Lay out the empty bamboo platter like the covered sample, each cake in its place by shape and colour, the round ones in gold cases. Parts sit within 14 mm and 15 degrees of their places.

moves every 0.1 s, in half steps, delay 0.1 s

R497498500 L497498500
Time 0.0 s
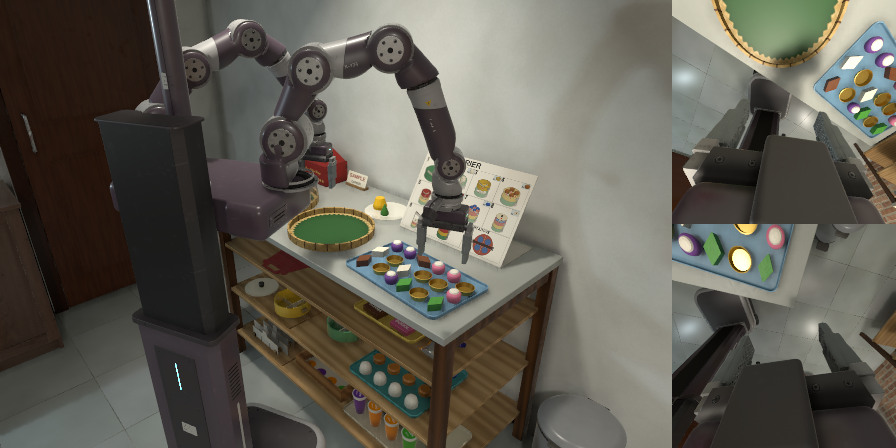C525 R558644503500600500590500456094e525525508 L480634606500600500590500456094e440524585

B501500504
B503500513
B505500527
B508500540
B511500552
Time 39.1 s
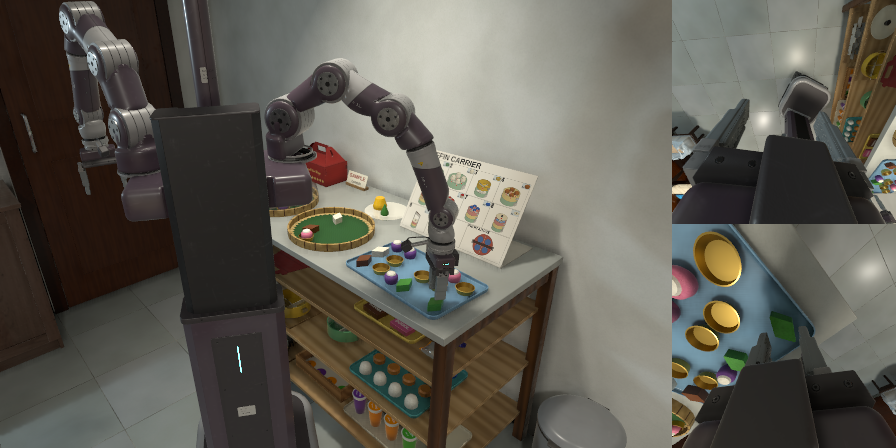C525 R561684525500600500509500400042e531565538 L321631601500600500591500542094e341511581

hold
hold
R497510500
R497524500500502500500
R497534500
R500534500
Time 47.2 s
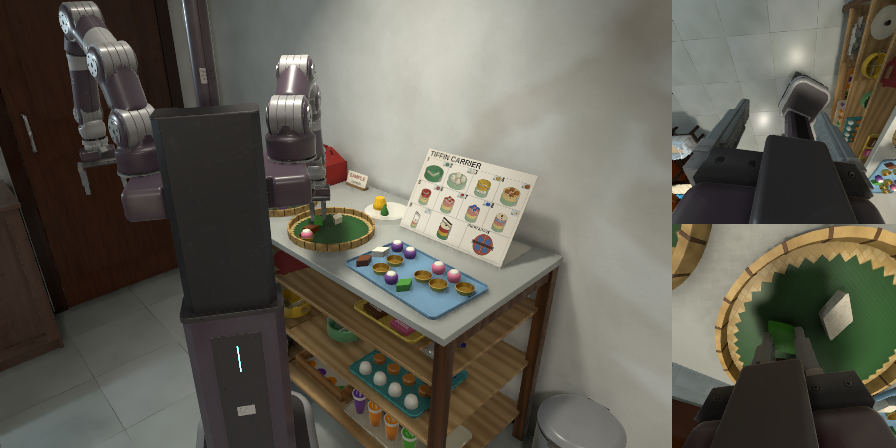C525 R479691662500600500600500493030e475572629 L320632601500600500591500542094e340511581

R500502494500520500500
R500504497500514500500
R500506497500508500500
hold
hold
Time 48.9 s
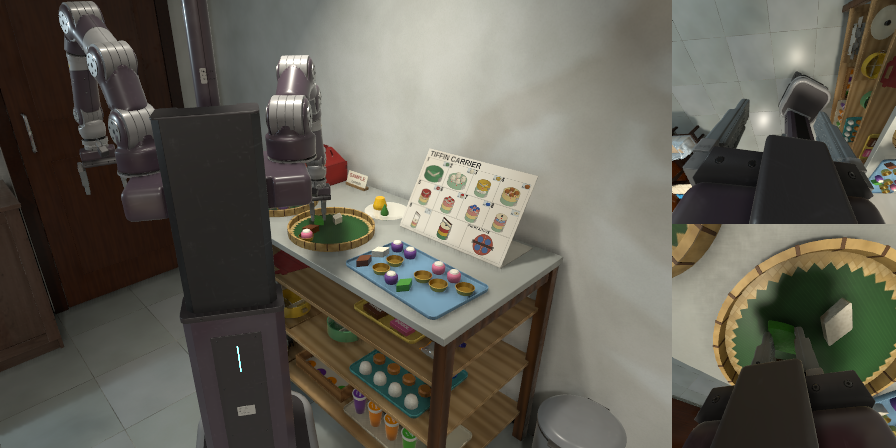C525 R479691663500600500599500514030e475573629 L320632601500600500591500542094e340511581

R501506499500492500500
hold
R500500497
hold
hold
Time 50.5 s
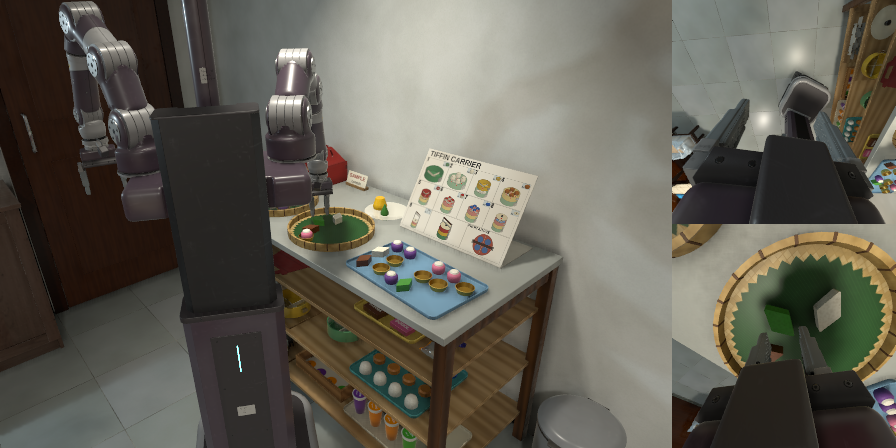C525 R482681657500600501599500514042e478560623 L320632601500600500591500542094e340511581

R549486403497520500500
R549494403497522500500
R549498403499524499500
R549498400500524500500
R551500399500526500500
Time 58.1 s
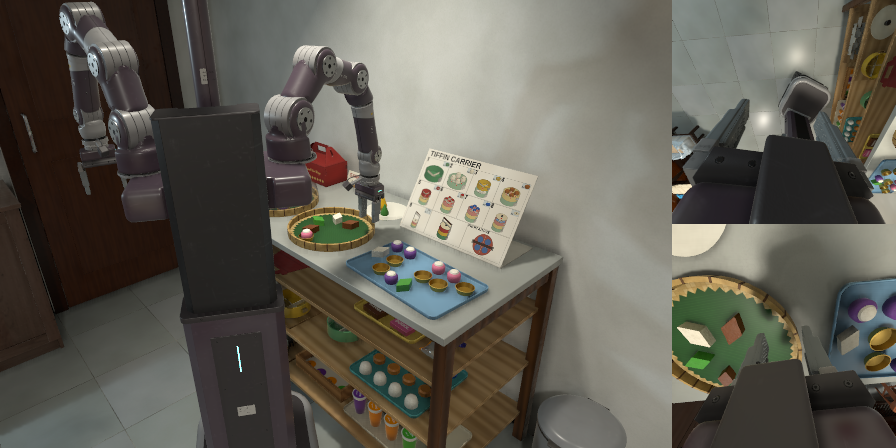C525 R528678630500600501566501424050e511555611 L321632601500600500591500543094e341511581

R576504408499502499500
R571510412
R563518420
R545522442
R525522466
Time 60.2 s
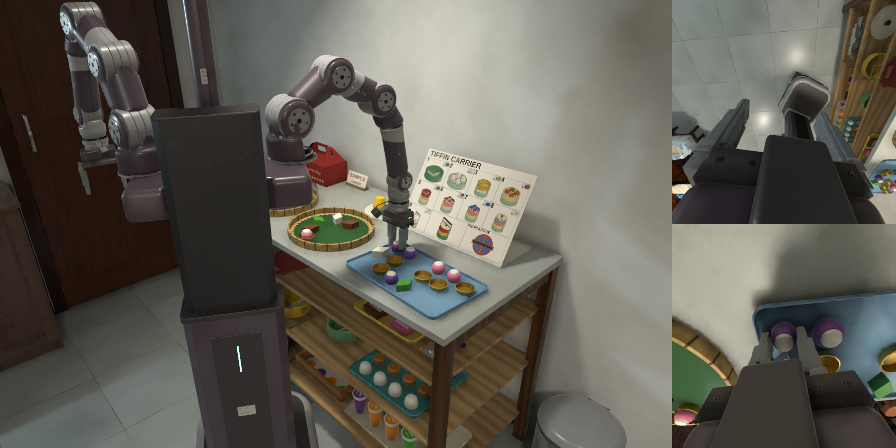C525 R545692608500600500565500424036e526568597 L321632601500600500591500542094e341511581

hold
R499498499
R499488499
R499476499
R499456496
R498442486
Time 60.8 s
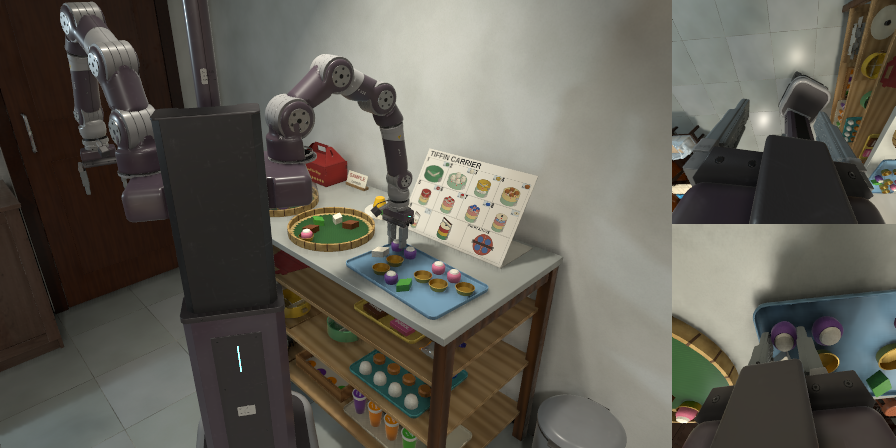C525 R545688608500600500565500424036e526563597 L321632601500600500591500542094e341511581

R492446453
R485464422
R480484407
R482498416
R487508439
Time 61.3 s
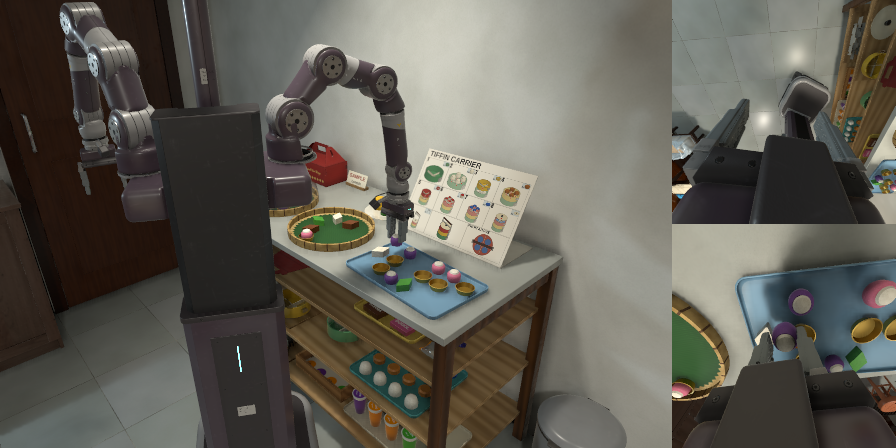C525 R542679592500600500565500424036e527554585 L320632601500600500591500542094e341511581

R493512463
R495508483
hold
hold
hold
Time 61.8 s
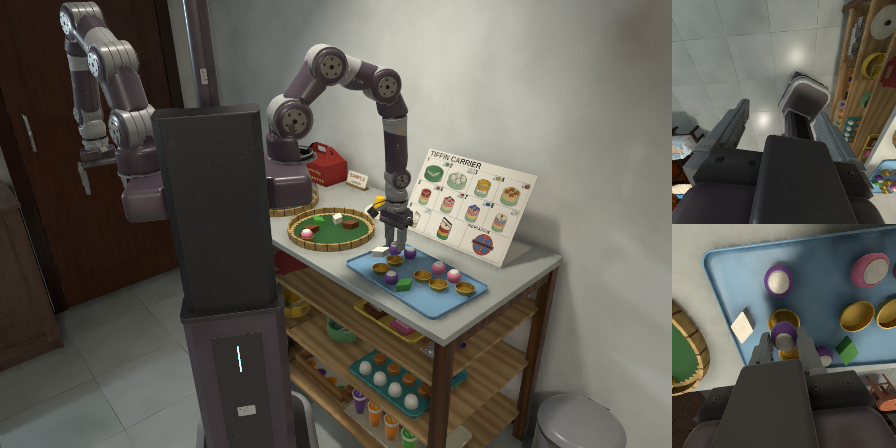C525 R541681586500600500565500424036e528555582 L321632601500600500591500542094e341511581

R501512499
R500528497
R499538499
R500538500
R500530500
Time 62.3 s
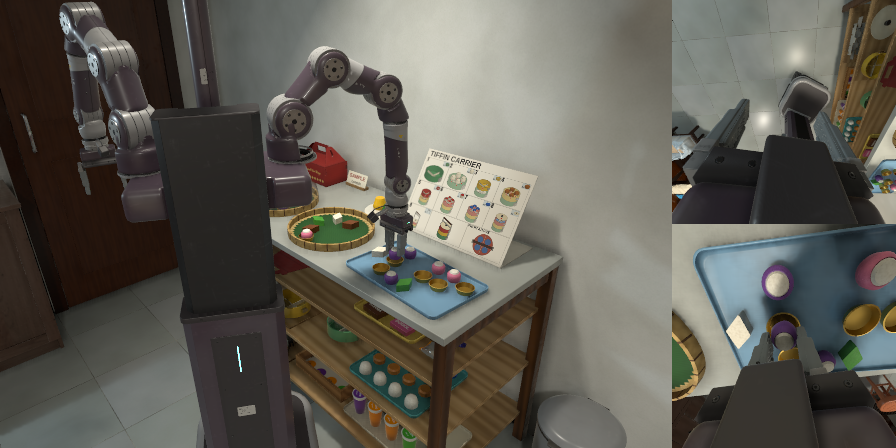C525 R541687586500600500565500424036e529562582 L321632601500600500591500542094e341511581

R499518499
R499506499
R499500499500502500525
hold
hold
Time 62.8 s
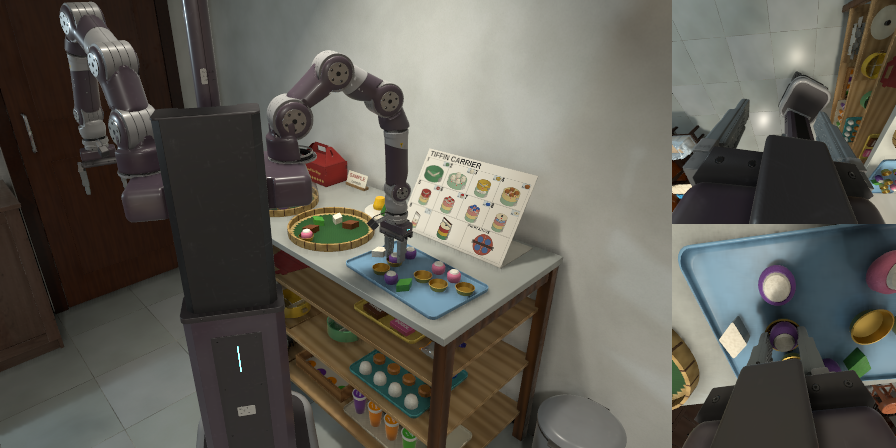C525 R541691586500600500564500423061e529564582 L321632601500600500591500542094e341511581

hold
R500500500
R500510500
R499518499
hold
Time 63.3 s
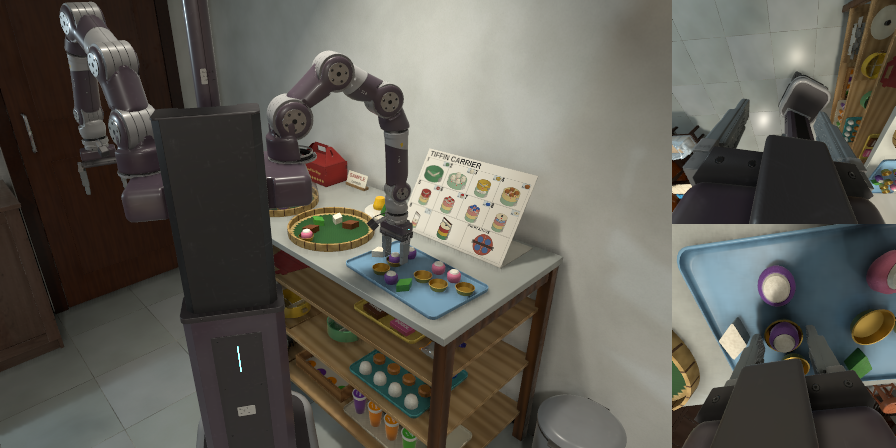C525 R541692586500600500564500423061e530567583 L321632601500600500591500542094e341511581

R499504499
hold
R499498499500498500497
hold
R500498500500500500497
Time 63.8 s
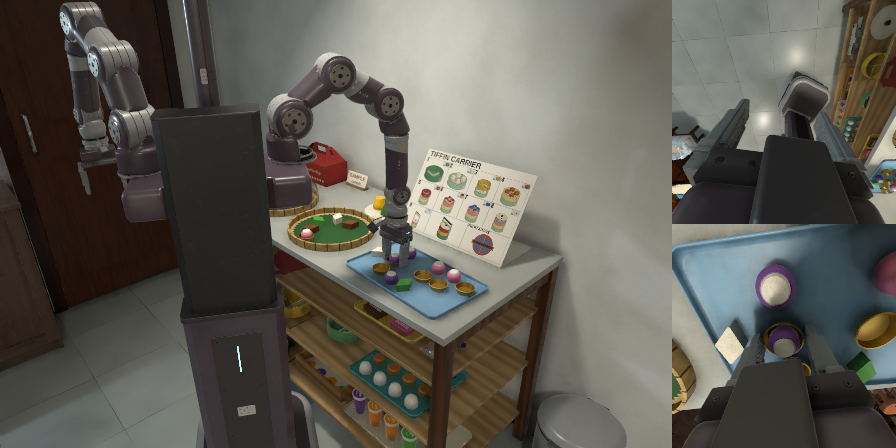C525 R541693585500600500565500424058e530567583 L321632601500600500591500542094e341511581

hold
R500498500500500500497
hold
R499500499500500500497
hold
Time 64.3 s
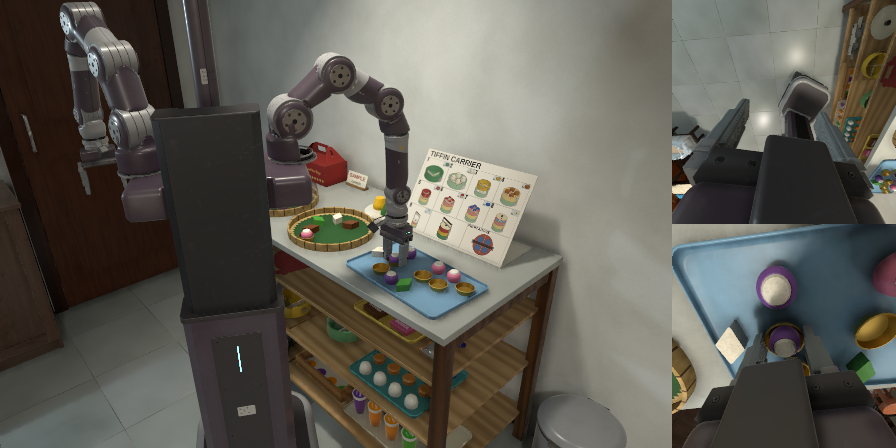C525 R541693586500600500565500424052e530567583 L321632601500600500591500542094e341511581

R499494499
R497486500
R500470500
R499454499
R499452499
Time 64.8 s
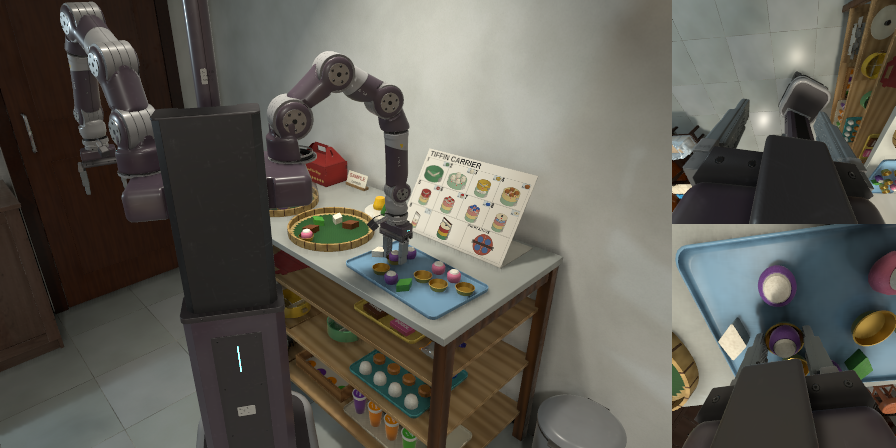C525 R541689586500600500565500424051e529562582 L321632601500600500591500542094e341511581

R499460499
R499476499
R499490499
hold
R500498500
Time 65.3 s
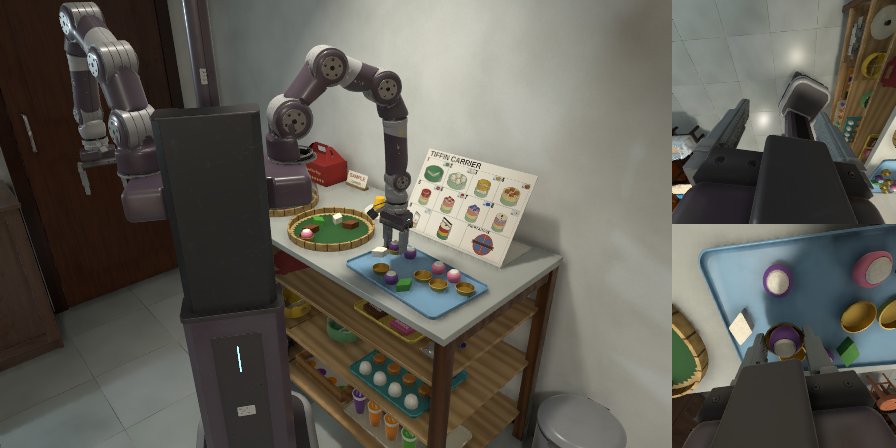C525 R541682586500600500565500424051e528556582 L321632601500600500591500542094e341511581

hold
R497492506
R492482515
R484474539
R475476570
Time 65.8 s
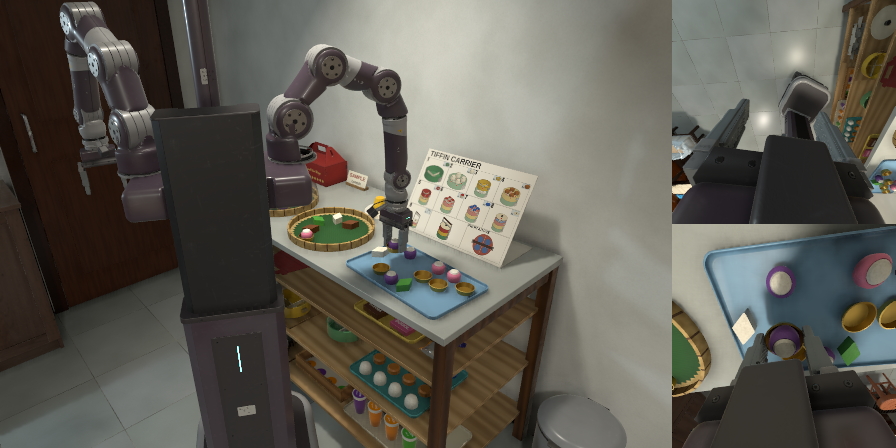C525 R540680588500600500565500424051e526554585 L321632601500600500591500542094e341511581

R467482594
R462488603
R462494606
R462498603
R463498605503500500500
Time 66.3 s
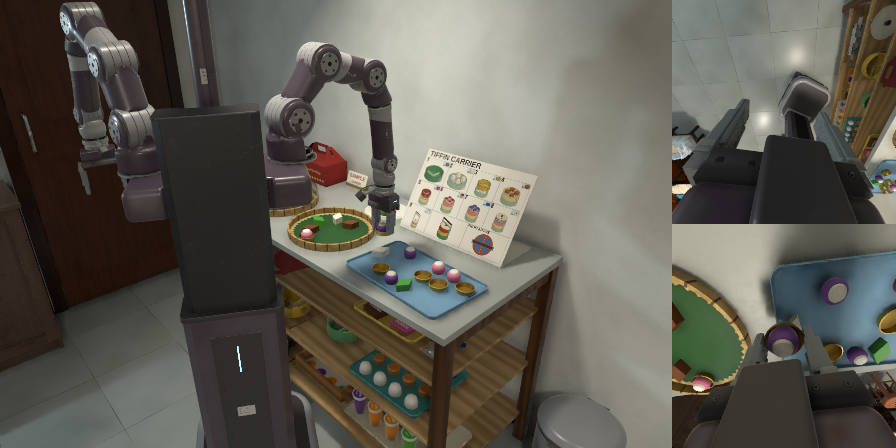C525 R531677612500600499565499424051e516552604 L321632601500600500591500542094e341511581

R462498606
R462498606
R460498605
R463500605
R463502605
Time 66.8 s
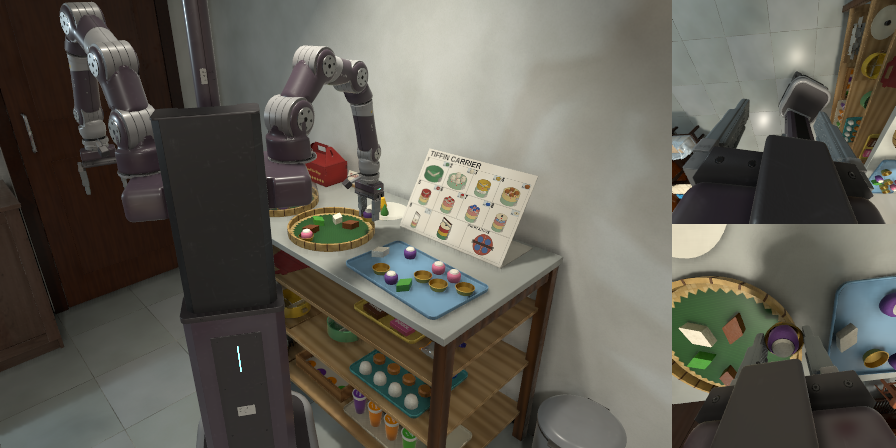C525 R522677640500600499565499424051e505556619 L320632601500600500591500542094e341511581

R463506602
R462512600
R468526586
R478544561
R489554535
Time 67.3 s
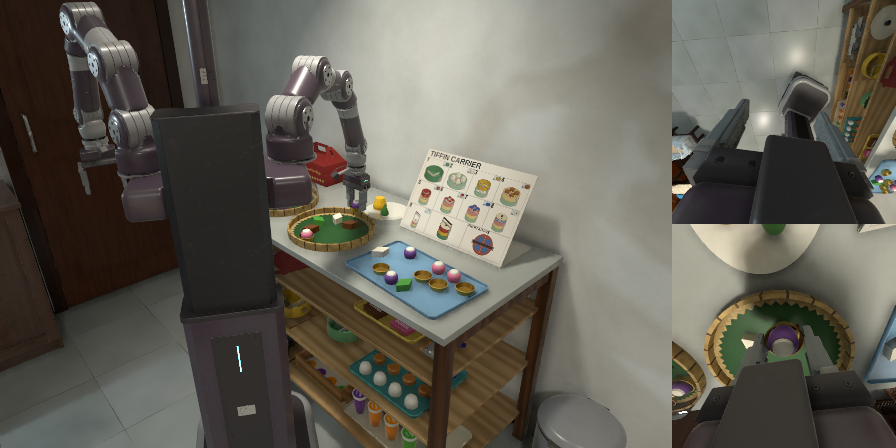C525 R514681664500600499565499424051e497568630 L320632601500600500591500542094e341511581

R497552514
R500542503
R500528497
R500516497
hold
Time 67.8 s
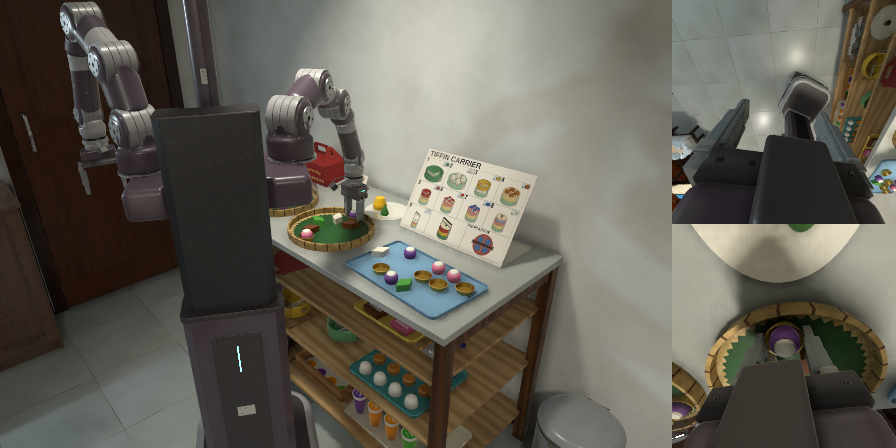C525 R513692667500600500565500424051e496578631 L321632601500600500591500542094e341511581

hold
hold
hold
R499498499500500500512
hold
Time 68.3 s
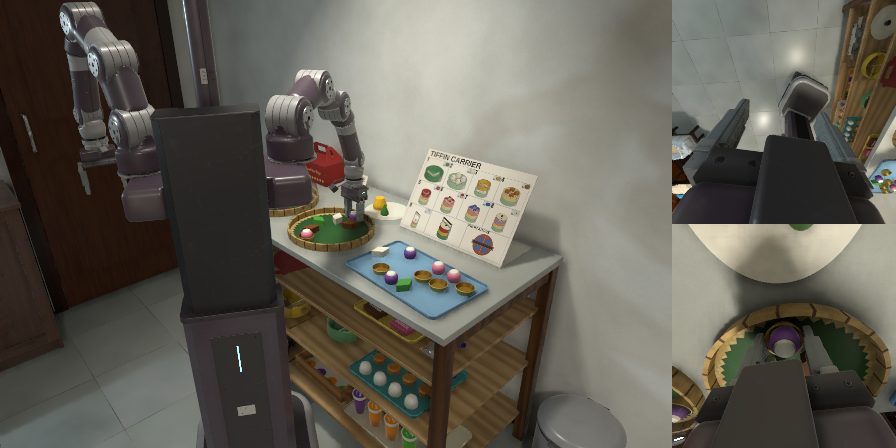C525 R513693667500600500565500424053e496578631 L320632601500600500591500542094e341511581

hold
R501498499
R501488499
R500470497
R506450486500502500500
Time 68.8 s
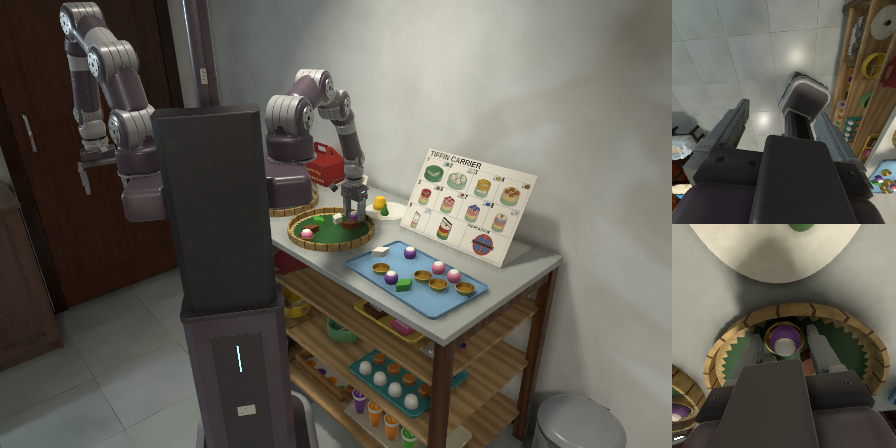C525 R513690668500600500565500424063e496576631 L321632601500600500591500542094e341511581

R520436463500508500500
R538438438500514500500
R551456417500518500500
R557476406499520501500
R559490402499522501500
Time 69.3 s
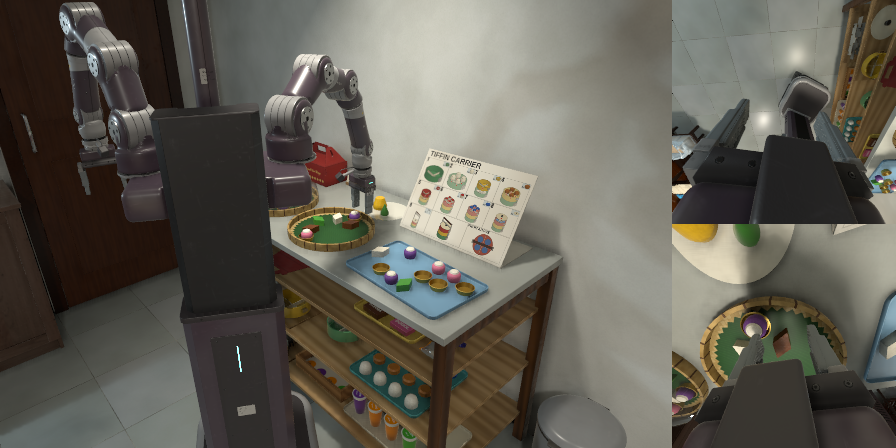C525 R522678652500600501555501416063e504560623 L320632601500600500591500542094e341511581

R561496400497524500487
R562498399499526499500e546490441 Le499500501
R562498399499528499500
R561500400499528499500
R559500399497528500500
